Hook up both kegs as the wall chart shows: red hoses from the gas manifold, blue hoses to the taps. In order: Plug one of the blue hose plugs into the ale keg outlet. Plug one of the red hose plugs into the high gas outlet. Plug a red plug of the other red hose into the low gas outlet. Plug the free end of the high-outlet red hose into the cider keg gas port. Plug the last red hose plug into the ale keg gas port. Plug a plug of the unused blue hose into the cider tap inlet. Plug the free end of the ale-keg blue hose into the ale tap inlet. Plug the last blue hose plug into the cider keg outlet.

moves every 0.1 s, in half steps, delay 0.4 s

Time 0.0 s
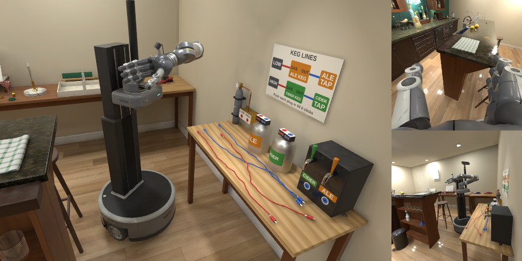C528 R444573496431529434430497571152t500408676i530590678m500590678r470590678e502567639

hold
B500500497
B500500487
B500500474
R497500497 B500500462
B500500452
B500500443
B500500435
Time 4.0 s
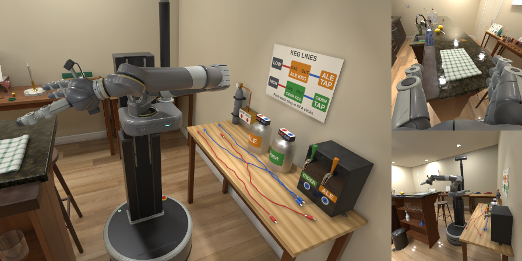C528 R391573416405529492491497600152t500408676i530590678m500590678r470590678e525567493

B512500500
hold
B500500505
B500500512
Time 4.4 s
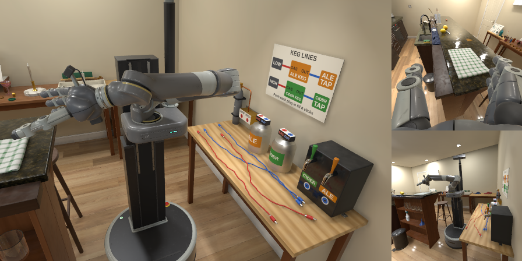C528 R397573402405529492491497600152t500408676i530590678m500590678r470590678e532567477

B500500520
R504500499 B500500527
B500500534
B500500541
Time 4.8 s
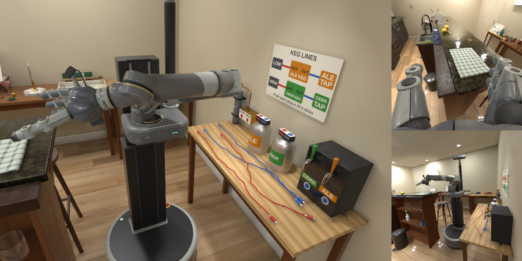C528 R399573400405529492490497599152t500408676i530590678m500590678r470590678e534567475

B500500547
B500500552
B500500557
R502500499 B500500563
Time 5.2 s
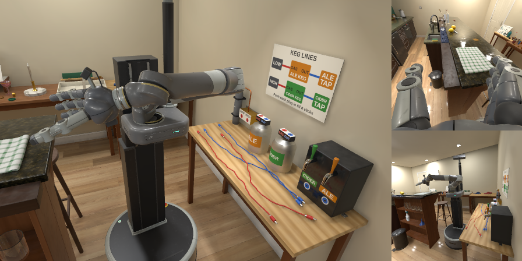C528 R409573397406529484482497598152t500408676i530590678m500590678r470590678e538567482

B500500567
B500500571
B500500574
B500500577
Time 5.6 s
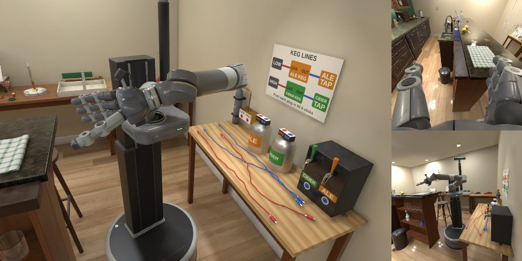C528 R430573393409529469467497594152t500408676i530590678m500590678r470590678e544567498

B500500580
B500500581
B500500582
B500500582
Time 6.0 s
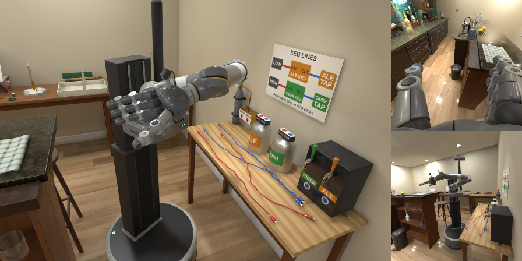C528 R460573393418529450447497585152t500408676i530590678m500590678r470590678e547568520

B500500583
B500500581
B500500579
B500500577
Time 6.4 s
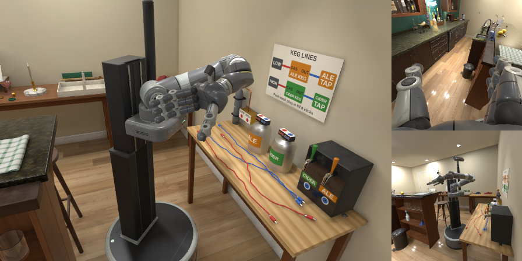C528 R492573401433529432428497569152t500408676i530590678m500590678r470590678e546568546

B500500574
B500500571
B500500566
B500500562
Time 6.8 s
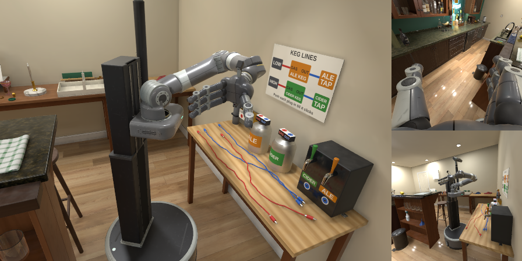C528 R525573419455529416412497547152t500408676i530590678m500590678r470590678e537568571

B500500557
B500500551
B500500545
R499500498 B500500539
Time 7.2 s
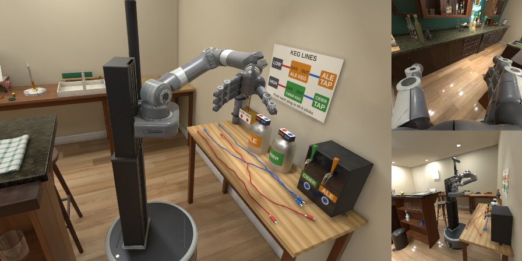C528 R546573439474529408404497527152t500408676i530590678m500590678r470590678e525568590

B500500533
B500500526
R499500498 B500500519
B500500511
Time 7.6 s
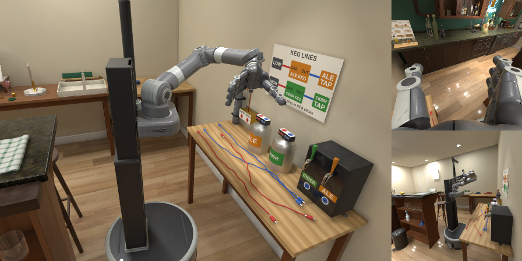C528 R558573456488529405401497511152t500408676i530590678m500590678r470590678e514568602

R499500496
hold
hold
hold
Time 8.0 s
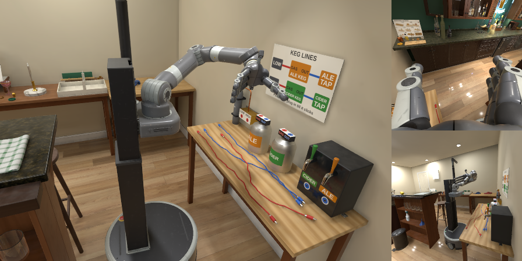C528 R562573464495529404400497505152t500408676i530590678m500590678r470590678e507567608

hold
Ri500506497r500506497
Ri500517492r500517492
Ri500522488r500522488
Ri500522487r500522487
Ri500517488r500517488
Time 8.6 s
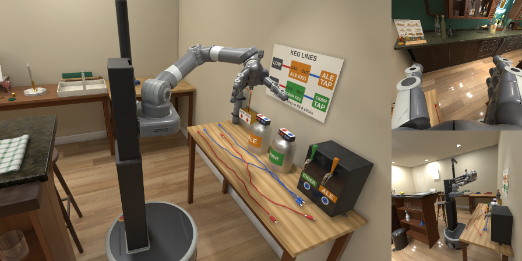C528 R562573464495529404400497504152t500408676i530590678m500590678r470590678e507567608

Ri500513490r500513490
Ri500508493r500508493
hold
R501500502t500504500m500496500
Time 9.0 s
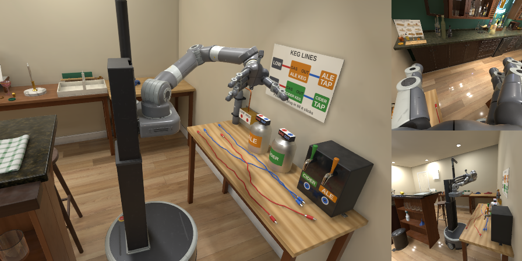C528 R562573464495529404400497504152t500408676i530608669m500590678r470608669e507567608

R501504508502500499500t500512500m500488500
R500510519504498501500
R498520537507498502500t500510499m500490499
R498528554511498502500t500508499m500490499
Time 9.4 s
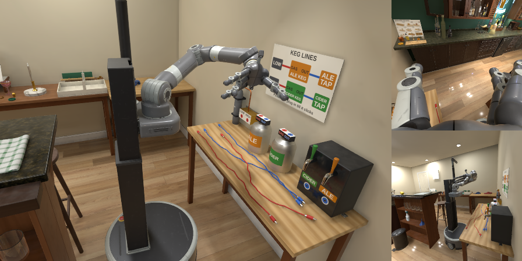C528 R562573464495529404400497504152t500407676i530624658m500590678r470624658e507567608

R500538570516498503500t500507500m500489500
R499546581518498504500t500507500m500488500
R500550587521498505500t500507500m500487500e445482518
R499550592523496505500t500507500m500488500e443478514
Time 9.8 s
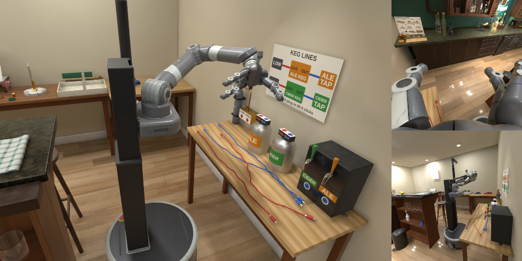C528 R562576469496532405400496503135t500419676i530625657m500577678r470625657e503567610

R500552594523496505500t500508500m500488500e446482511
R500552594521498505500t500508499m500488500e452484509
R502552593521498505500t500509500m500488496e457482505
R502552593523498505500t500509500m500488491
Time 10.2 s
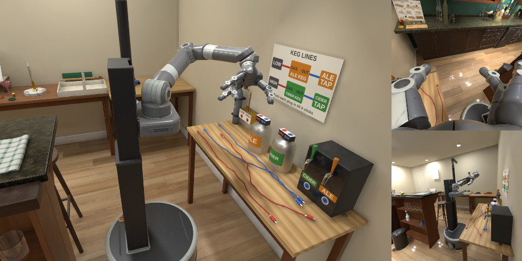C528 R562584484497542409400494500115t500427676i530625657m500565678r470625657e492566615

R502552593523496505500t500510500m500487483
R502552593523496505500t500510500m500488486
R500552594523496505500t500510500m500490492
R502550593523498505500t500511494m500490497
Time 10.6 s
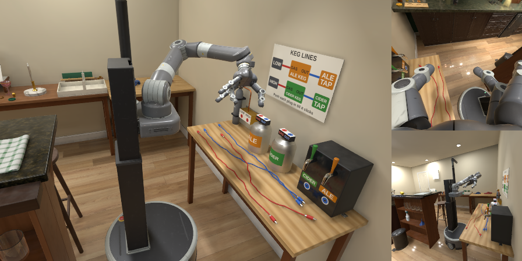C528 R562597507498556418401491496088t500436676i530625657m500548677r470625657e480563618

R502552593523498505500t500512489m500494499e481478494
R502552593523496505500t500512485m500494500
R500552594525496504500t500513486m500496500
R500550594522496503500t500510491
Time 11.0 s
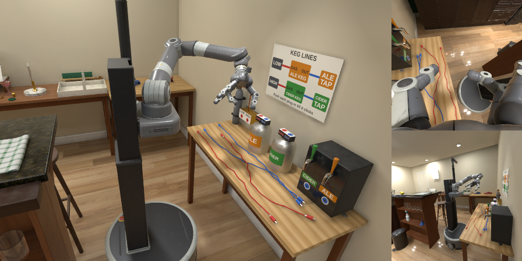C528 R562609528499569427401489491062t500447676i530625657m500532661r470625657e473561618

R502552593522496503500t500507496
R502552593523496505500t500505500
R501550591523496505500t500505501
R502550593523496505500t500503501
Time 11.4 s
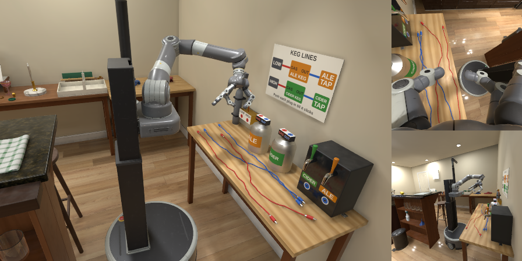C528 R562621549498580439402488487038t500463662i530625657m500524660r470625657e469558618

R500552594523496505500t500505499i500497502m500494498r500497502
R500552594523496505500t500503500i500500501m500500499r500500501
R502552593522496503500t500503499i500499501m500495498r500499501
R501550591522496503500t500501500i500502499m500503501r500502499
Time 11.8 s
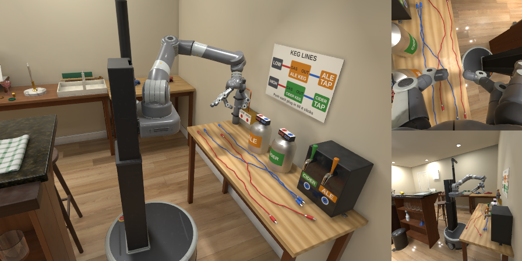C528 R562632570497588452402487482029t500471658i530625657m500523660r470625657e467558618

R501550591522496503500
R503550590522496503500
R502552593525496504500
R502552593525496504500
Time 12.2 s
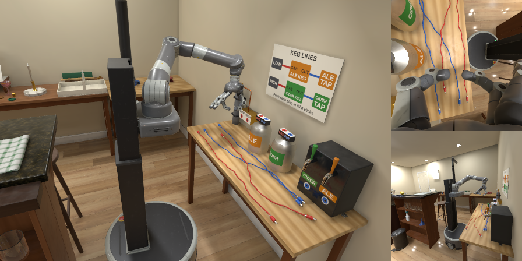C528 R562644592496594466404487477023t500475658i530624657m500521659r470624657e468560619

R502552593522496503500
R503552592522496503500
R502550593522496503500
R503550590522496503500
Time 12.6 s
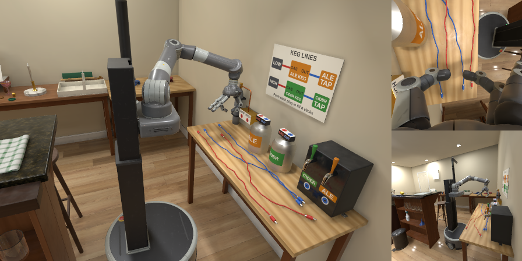C528 R562655613493598481405488472024t500475658i530625657m500523660r470625657e471564620

R502552593524496502500
R502552593524498502500
R503552590524498502500
R502552589522496503500
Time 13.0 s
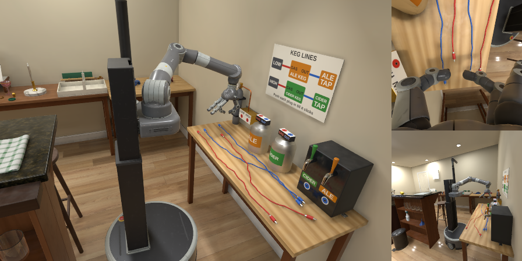C528 R562667634491599496406490468024t500475658i530625657m500523660r470625657e475569621

R503554580520496501500
R503552567518498502500
R502548548515498501500
R503540531511500500500
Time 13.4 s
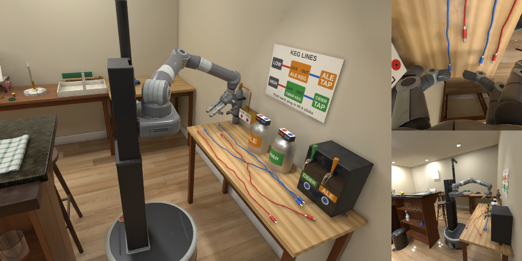C528 R562678655488599512407493464024t500475658i530625657m500523660r470625657e481577622

R504528516
R502518506504500499500
R503508501
hold
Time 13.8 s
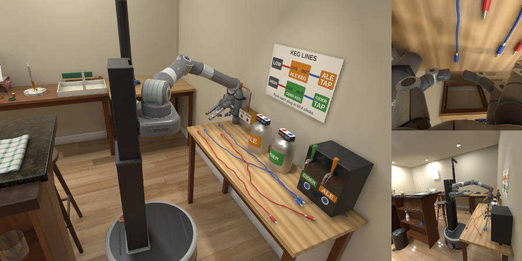C528 R562689669485596522408494461024t500475658i530625657m500523660r470625657e487586622

hold
hold
R497510499e492512503
R492522501
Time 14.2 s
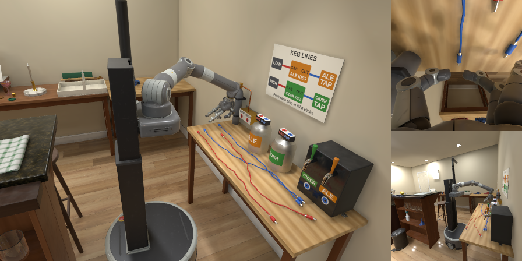C528 R562694673485596525408496461024t500475658i530625657m500523660r470625657e488589622

R487540505500502500500
R483554506
R485558505500502500500
R489552506
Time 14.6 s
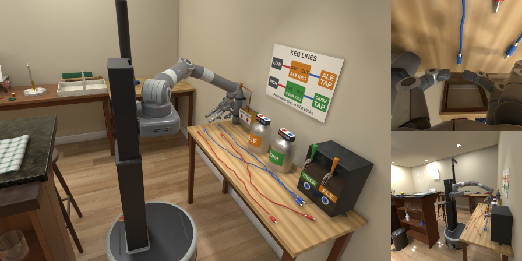C528 R562696673485596526408496461024t500475658i530625657m500523660r470625657e488590622

R493542505
R496532501
R500520500
R500510500
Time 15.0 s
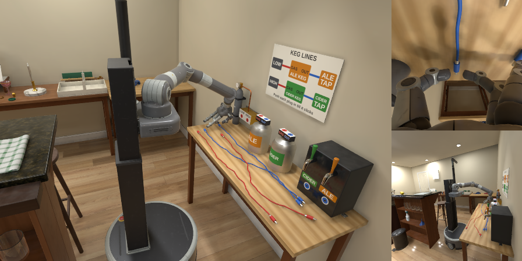C528 R559707674485596525407496462024t500475658i530625657m500523660r470625657e487596623

Ri500499501
Rt500498502
hold
Rt500498503
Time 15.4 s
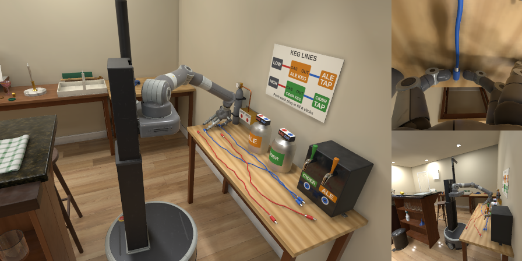C528 R558713675486596526407496462024t500476656i530625657m500523660r470625657e488600622

Ri500500499
Rt500503502m500496501
hold
Rt500504501i500501499m500495500
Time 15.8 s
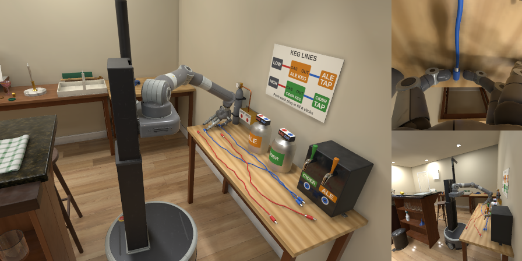C528 R558713675486596526407496462024t500476656i530625657m500523660r470625657e488601623

Rm500495500
Rt500503501m500495500
Rm500495500
R497510499t500503501m500495500
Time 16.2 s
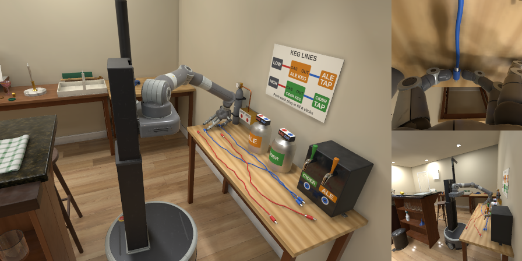C528 R558713675486596526407496462019t500478657i530623658m500520660r470625657e488600622

Rt500503498i500501499m500493496r500499501
Rt500511494i500498502m500480488r500496503
Rt500518488i500494505m500470477r500492506
Rt500519488i500490508m500469476r500492506
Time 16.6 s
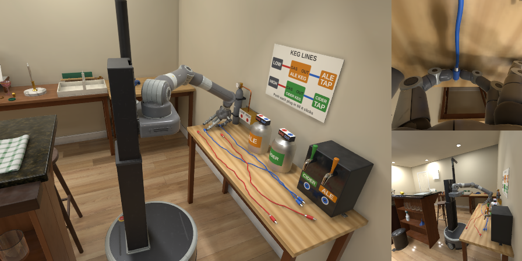C528 R558713675486596526407496462012t500480657i530623658m500515660r470625657e488601622

R499508498t500521488m500468477r500492506
Ri500493506r500492506
Ri500492506r500492505
Rr500492505
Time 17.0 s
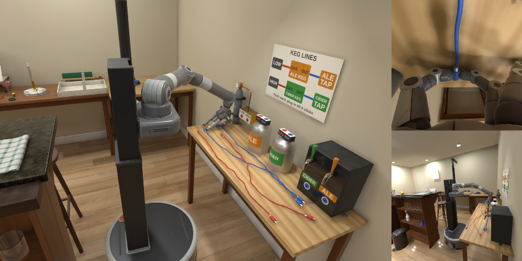C528 R558713675485596525407495462008t500482656i530623658m500513659r470619662e488601622

R499506498i500492507r500492505
R501502497r500492505
R501490497r500492505
R501474497i500492506r500493504
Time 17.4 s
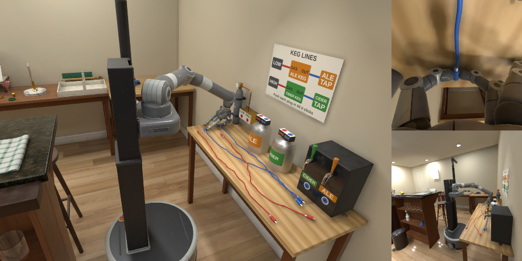C528 R558713675485596525407495463007t500482656i530622660m500513659r470609668e489601622

R504458492500498494500i500492506e475472507
R505444483495496491500t500517490i500492505m500471480r500496501
R504434471490492491500t500514492i500492505m500476484r500495502
R508430459487488488500t500511495i500492505m500481489r500495502
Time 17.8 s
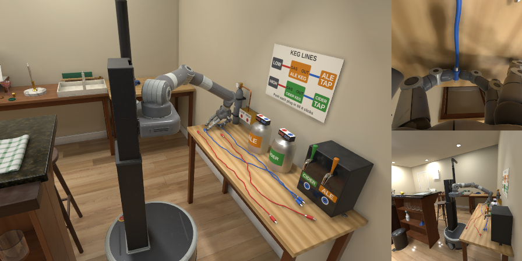C528 R558711674484596525407495463007t500482656i530617664m500513659r470600674e488600622

R512434445481484483500t500513493i500492505m500478486
R514436433475482479500t500515491i500493504m500475483r500499500
R515438429475482479500t500518489i500496502m500472480r500501499e447474506
R517436428475482479500t500520487m500469477r500502499e446476504
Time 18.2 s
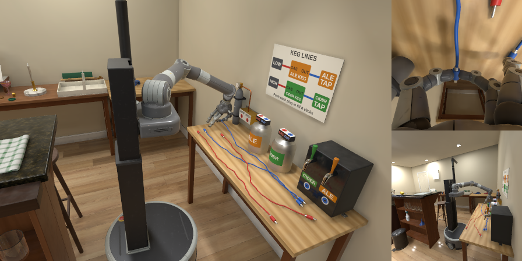C528 R559699669490597520409499459007t500482657i530607670m500513659r470594677e483592624

R518438427473482478500i500499500m500468476
R517438428473480478500t500522486i500499500m500466475
R517438428475480477500i500498501
R516438426475482477500i500497501
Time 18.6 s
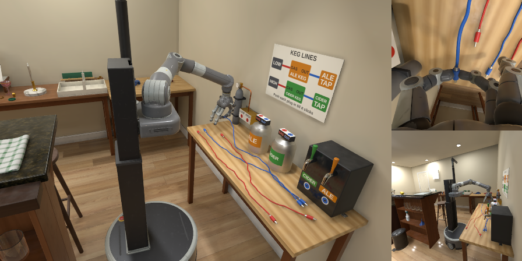C528 R562686657502600506415505448007t500482657i530600675m500513659r470592677e472583625

R516436426473482478500
R517438428473482478500
R520442431477480477500
R523446434479480476500
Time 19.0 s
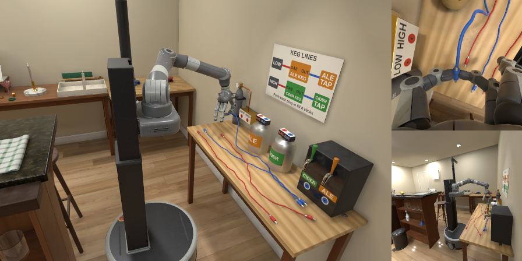C528 R567671638521597488426508433007t500483657i530598675m500513660r470594677e461577625

R528452441480478475500
R532460448485476476500
R539466456489474476500
R544474463493474475500
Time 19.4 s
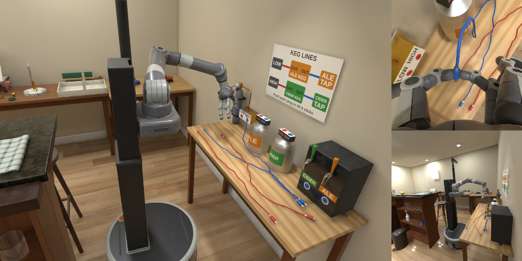C528 R571657622540589477438508422007t500483657i530595676m500513660r470594677e449574624

R545478465495472474500
R543480467496472476500
R535484473495478481500e526436478
R522490484497486486500e519454482
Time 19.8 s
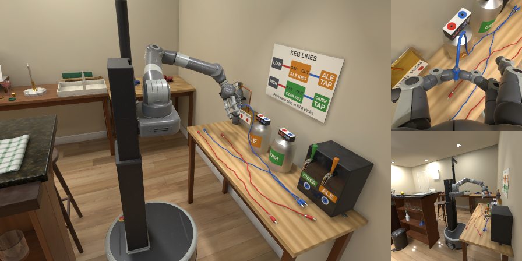C528 R579649612559578479456509411007t500483657i530595676m500513660r470594677e443572622

R512494493499492492500e517468488
R509498490498496494500t500520487i500498501m500468477e524458483
R512508485499496496500t500517489i500495502m500472481r500497501
R512506487501494496500t500514492i500493503m500476486r500493503
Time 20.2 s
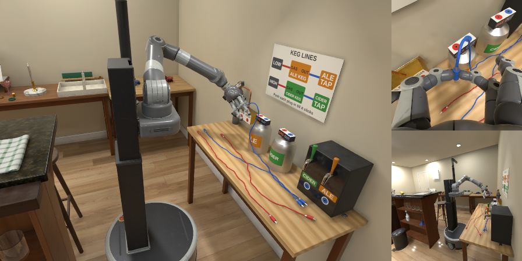C528 R588645606573567488475511404007t500483657i530595676m500513660r470594677e446560619

R509490495501494496500t500513493i500496502m500478487r500496501
R508482497500494494500t500515491i500501500m500475484r500501500e554428438
R504490494498494494500t500518489i500503499m500471481e543454455
R509494497501494496500t500520487i500503498m500469477r500504499e540466462
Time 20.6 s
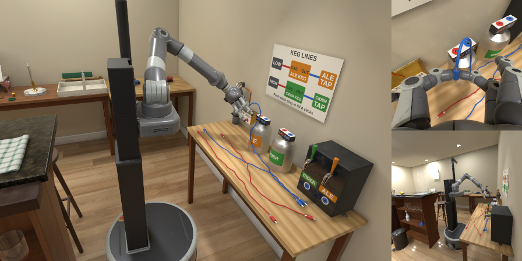C528 R590645603576564491479511403007t500483657i530593677m500513660r470593677e453549614

R517492489500490494500t500522485m500466474r500502499e551464454
R527486482498484488500t500520486m500468476
R534482477498478482500t500521485m500466474
R539482473499474479500i500501500
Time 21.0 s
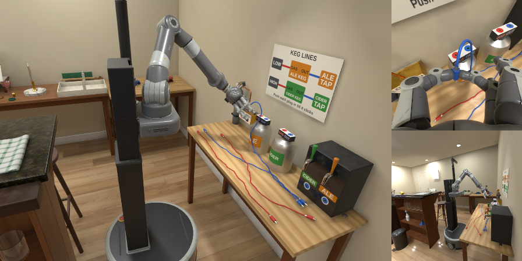C528 R592643602579561494484511402007t500482657i530592678m500513660r470592678e467532600

R542480470498472477500
R545480467496470478500r500501500
R545482467496470478500
R544486469496472478500
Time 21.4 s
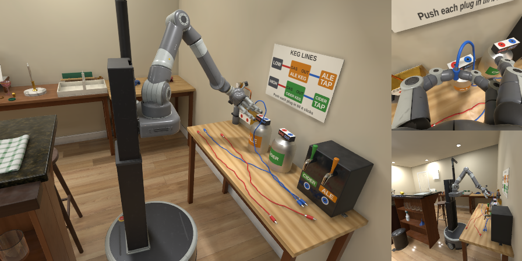C528 R599640598586552503498510401007t500483657i530593676m500513660r470593677e480524589

R540492471497474480500
R537504478498478484500
R532516482498484488500
R524524489499490492500
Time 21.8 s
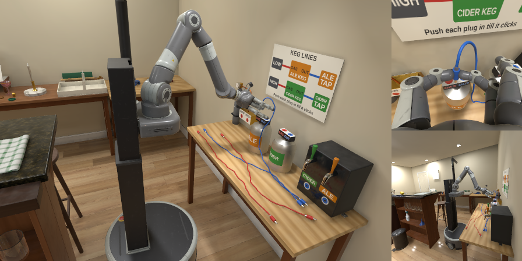C528 R609635592590537521521505402007t500483657i530594677m500513660r470595677e494523580

R516526496501494496500t500519487i500499500m500470478r500498500
R509522501t500516490i500494502m500474483r500496502e518524515
R506514500t500513492i500493503m500479487r500494502
R503508501t500510494i500496502m500483491
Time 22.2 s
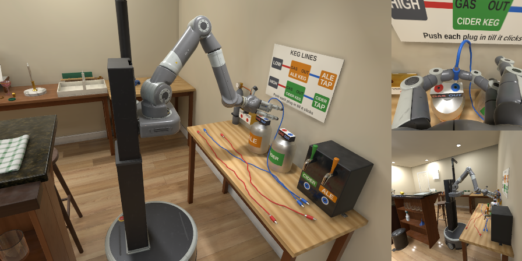C528 R616636588590528534535500406007t500483657i530594677m500513660r470595677e507529577

Ri500501500r500499500
Ri500504498r500503499
Ri500505498r500505498
hold
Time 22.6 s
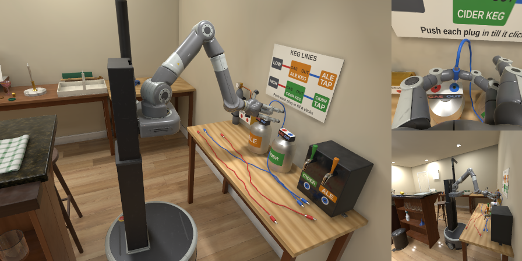C528 R618640589590526536537500407007t500482657i530589679m500513660r470590678e512534579

R500502500
R500504500499500498500
R500506500
R500510500499500498500
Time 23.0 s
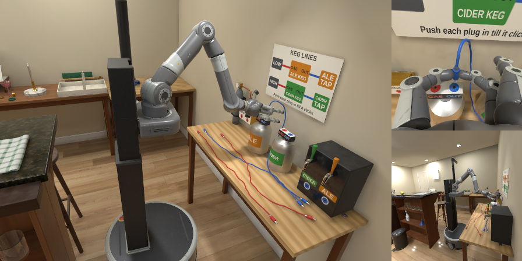C528 R618640589590526535537500407008t500482658i530592677m500513661r470592677e512535580

R500512500
R499510503501500497500
R499510503
R500512500499500498500
